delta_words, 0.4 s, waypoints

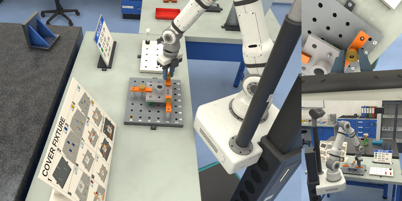R 120 865 1050, 0 100 0, 80 0 60, 27. Base. Camera 1816, 3 70 71, 100 -4 0

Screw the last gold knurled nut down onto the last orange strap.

R near 1 cw 50 close 9 B500500500
